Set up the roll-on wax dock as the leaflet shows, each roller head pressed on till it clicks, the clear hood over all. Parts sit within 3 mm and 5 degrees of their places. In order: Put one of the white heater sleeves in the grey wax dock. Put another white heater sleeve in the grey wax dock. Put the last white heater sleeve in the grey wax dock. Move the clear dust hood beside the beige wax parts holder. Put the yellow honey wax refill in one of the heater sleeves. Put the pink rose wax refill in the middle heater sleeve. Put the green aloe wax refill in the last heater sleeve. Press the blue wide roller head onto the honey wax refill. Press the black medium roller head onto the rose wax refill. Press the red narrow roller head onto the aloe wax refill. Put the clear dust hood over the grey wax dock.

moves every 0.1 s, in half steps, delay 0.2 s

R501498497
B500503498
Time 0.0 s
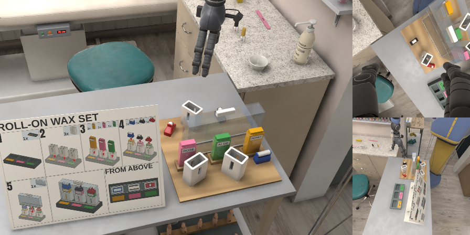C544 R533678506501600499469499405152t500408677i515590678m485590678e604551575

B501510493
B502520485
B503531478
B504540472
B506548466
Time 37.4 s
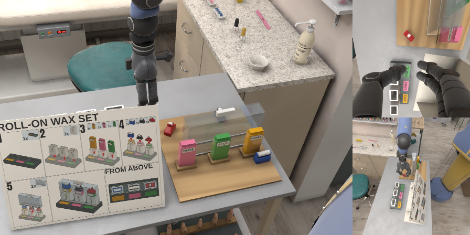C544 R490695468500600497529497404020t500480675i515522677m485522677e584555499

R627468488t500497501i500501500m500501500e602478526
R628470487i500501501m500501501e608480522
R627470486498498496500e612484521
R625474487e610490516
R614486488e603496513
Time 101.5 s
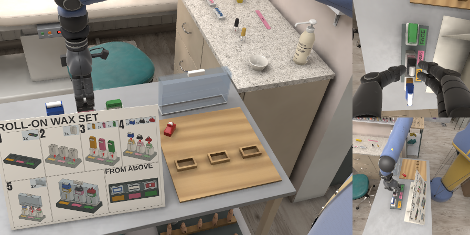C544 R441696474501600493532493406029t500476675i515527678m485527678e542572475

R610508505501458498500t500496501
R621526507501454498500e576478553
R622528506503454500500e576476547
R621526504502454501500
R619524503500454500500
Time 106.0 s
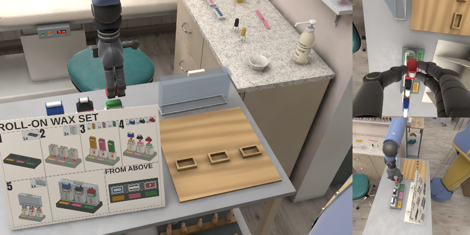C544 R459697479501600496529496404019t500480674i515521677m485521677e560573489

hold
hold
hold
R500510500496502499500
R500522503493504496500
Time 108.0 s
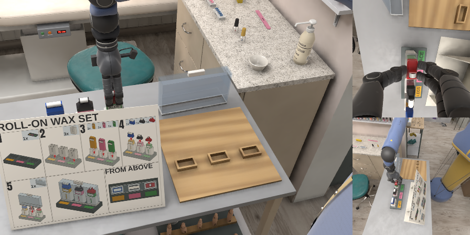C544 R458703480502600493526493404018t500481674i515522677m485522677e559578489

hold
hold
hold
R501496496
R501496496
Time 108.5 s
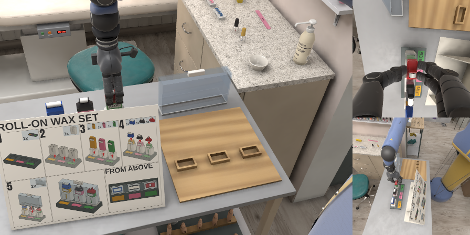C544 R459703480503600493526492404018t500481674i515522677m485522677e559578489

R501508496498502499500
R498520496497504497500
R498526496
R500522497t500529485i500474489m500474489e488514492
R503508497t500512496i500490497m500489497
R501502496t500499500i500501500m500501500
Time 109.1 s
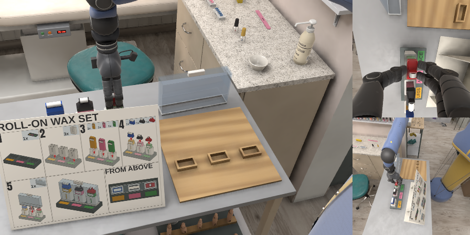C544 R458707480503600491524491403018t500481674i515522677m485522677e557581488

R500500497t500498500i500502500m500502500
Rt500498500i500502500m500502500
Ri500501500m500501500
R501494496t500499500
R501470496
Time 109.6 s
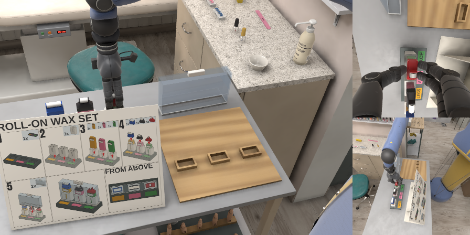C544 R458707480504600491525491404024t500478674i515525678m485525678e557581488

R503444497t500498502i500498500m500498500
R517422504t500501500i500496499m500496499
R539416516t500518494i500484495m500484495
R570436535502498501500t500500501i500499500m500499500
R598470548502496501500t500507499i500494499m500494499e587476546
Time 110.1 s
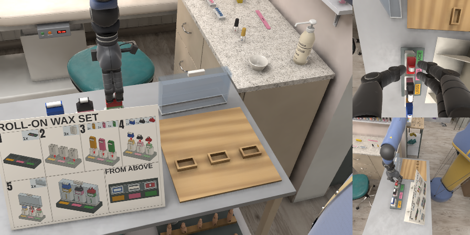C544 R461695481503600492524491403023t500477675i515522677m485523677e564572491

R613486556t500491504i500506503m500506503e597482547
R613486556501496498500
R610486553503496500500
R611486552t500497501
R613484553501496498500e607490529
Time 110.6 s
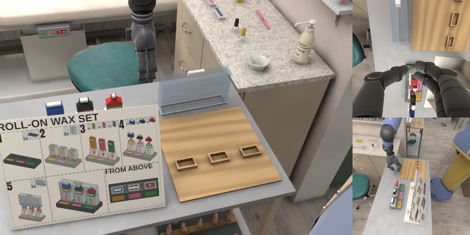C544 R489688495502600494528493404019t500479676i515520678m485520678e593565504

R613484553503496500500e605484523
R607492551503496500500
R597502547
R564522530
R528538511
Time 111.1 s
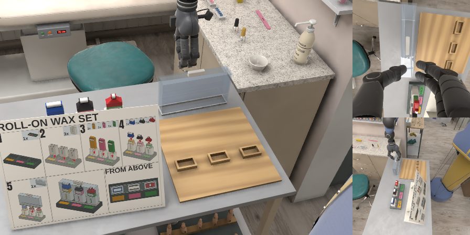C544 R521686511501600496531496405021t500477676i515521678m485521678e622563510

R501528498
R497508497
hold
R504496495
hold
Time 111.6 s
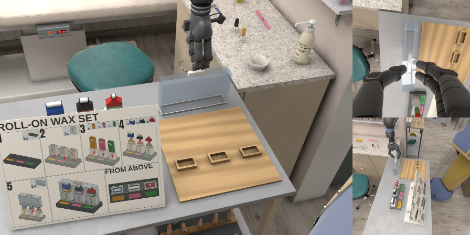C544 R524691513502600496531495405021t500477676i515521678m485521678e624566511

hold
R500518503502498501500
R502538504
R503544503e495526503
R500536500499500502500t500504500i500496500m500496500e493520502
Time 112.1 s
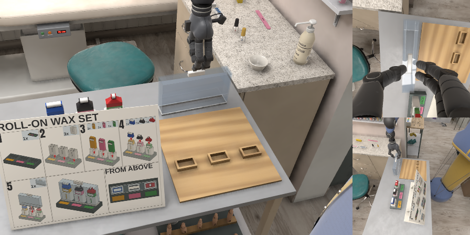C544 R525694513501600496531496405021t500477676i515521678m485521678e624569512

R500520497m500495500
Rt500505500i500495500
R501498496t500499500i500495500m500495500
R501498496t500504498i500498499m500498499
Rt500510496i500494497m500494497
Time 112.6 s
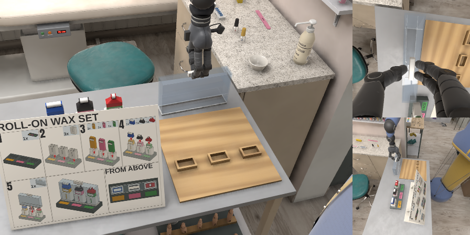C544 R525701514501600495531495405016t500479677i515518678m485518678e623571512

Rt500516494i500491496m500491496
Rt500516494m500490496
R500492497i500490496
R497470495
R487442491
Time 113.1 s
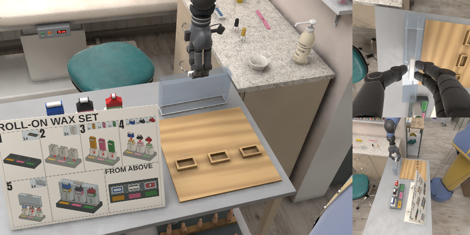C544 R525701514501600496531496405015t500480677i515517677m485517677e624571512

R458428484t500512495i500491497m500491497
R429424478
R412428473e418466482
R407432472e418468479
R406432471500502500500e412456471
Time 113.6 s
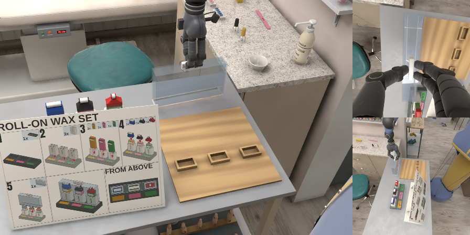C544 R515687511501600495531495405009t500484675i515515677m485515677e613563509

R412436474e410444464
R412432474e411454462
R411434471e415472463
R408440465502502501500e414474459
R409444461e407460448
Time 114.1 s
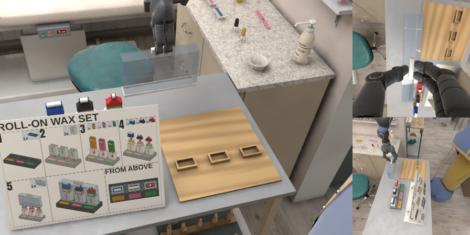C544 R487668504501600495531495405009t500484675i515515677m485515677e590550500

R409448452e407460443
R411452447e411480447
R414458444500502500500e416494448
R415462439i500490496m500490496e415498445
R415466434e413490435
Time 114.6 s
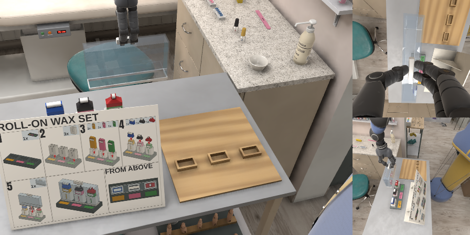C544 R464657493501600496530495405009t500484675i515515677m485515677e567542486

R416470429e414480425
R419478432502502501500e416492426
R426488436
R453514459
R483536486
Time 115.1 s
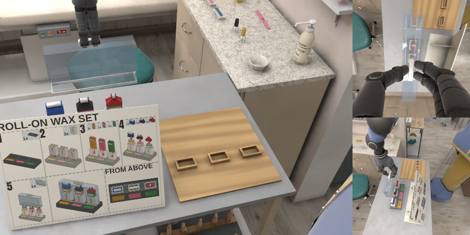C544 R441650476502600496528495404009t500484675i515515677m485515677e546539468

R501530498
hold
hold
R501494493500500500500
R498498493
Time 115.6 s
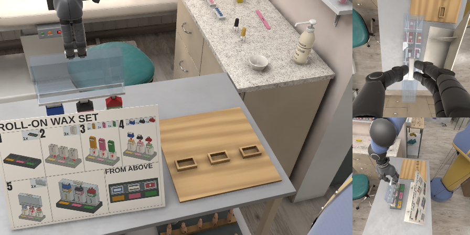C544 R437656474501600496528495404009t500484675i515515677m485515677e544542468

R498516496500500497500
R500538497501500496500
R501554498
R501558498
R503556497
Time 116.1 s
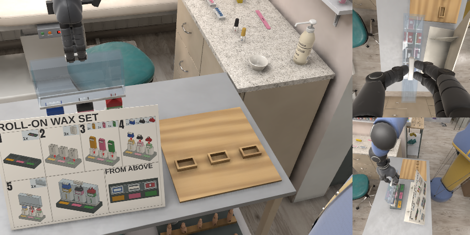C544 R437662473503600496528495404009t500484675i515515677m485515677e541548467

R501550496
R501532496
R501520496
R501512496e490512494
R501510496
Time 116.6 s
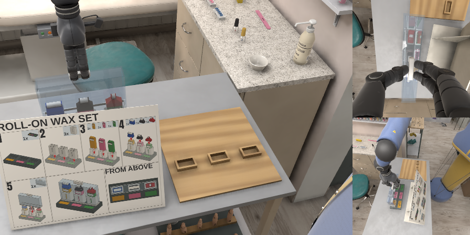C544 R437676473503600496528495404009t500484675i515515677m485515677e540556469

R501504496
hold
hold
hold
hold
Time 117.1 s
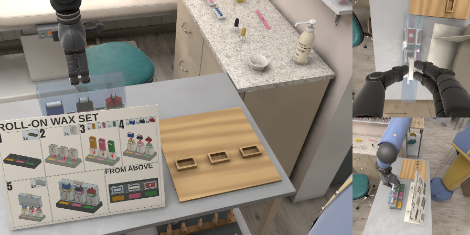C544 R437678473503600496528495404009t500484675i515515677m485515677e539556469

R500514497
R501534498
R501548498
R498546499
R500536497t500511496i500489496m500489496
R501522496
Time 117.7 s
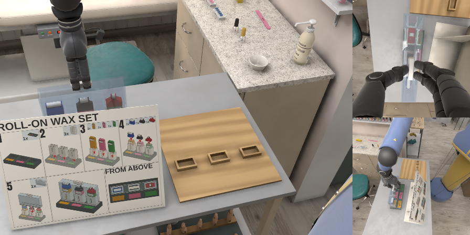C544 R437687473503600496528495404009t500484675i515515677m485515677e538563469

R501514496
R501510496
R501506496
hold
hold
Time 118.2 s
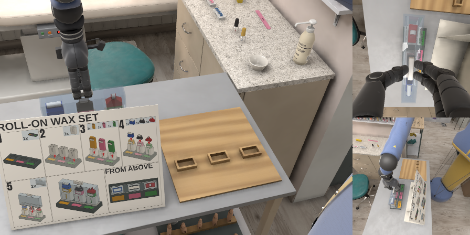C544 R437693473503600496528495404009t500483676i515515677m485514677e537566469

Rt500509497i500492497m500493497
R500500497t500503499i500497499m500497499
Rt500499500i500501500m500501500
R501500496t500498500i500502500m500502500
Rt500497500i500503500m500503500
R501496496t500500499i500500499m500499500
R501476496t500495500i500505500m500505500
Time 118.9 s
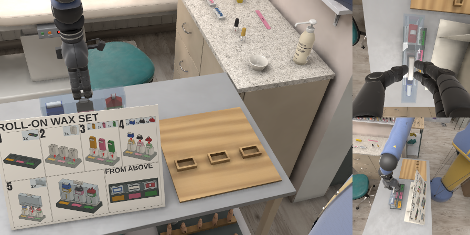C544 R437693473503600496528495404013t500481676i515517678m485517677e537566469

R501454496t500486500i500513500m500514500
R507436492t500483501i500517501m500517500
R513424488e508456497
R524426478i500508500m500508500e519450503
R533432468
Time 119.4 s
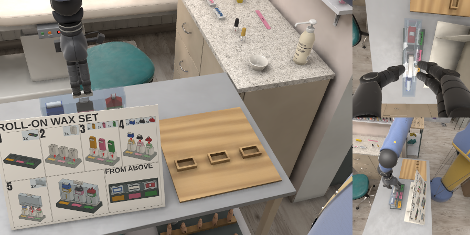C544 R438681472503600496528495404044t500466676i515532678m485532678e540557470

R540442460t500499500
R543450460i500501500
R534460464
R526472473
R514484483
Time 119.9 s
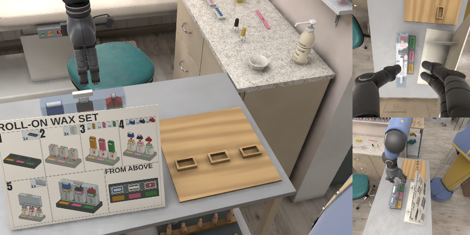C544 R447667464502600496528496404049t500464676i515535678m485535678e550545475

hold
hold
hold
hold
hold
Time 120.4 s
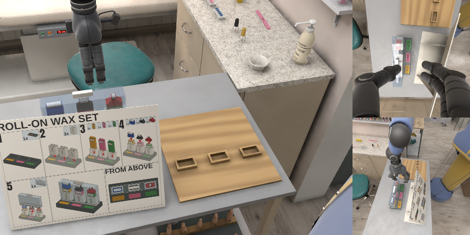C544 R450664462503600496528495404049t500464676i515535678m485535678e552544475

hold
hold
hold
hold
hold
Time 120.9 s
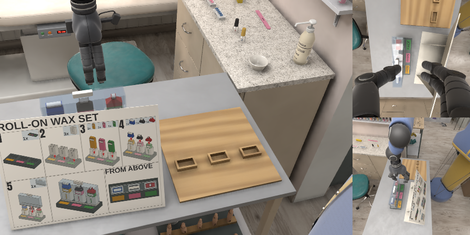C544 R450664462503600496528495404049t500464676i515535678m485535678e552544476

hold
hold
hold
hold
hold
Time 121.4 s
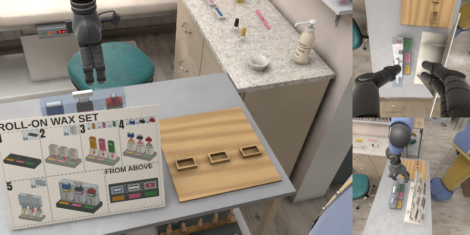C544 R450664462503600496528495404049t500464676i515535678m485535678e552544476

done
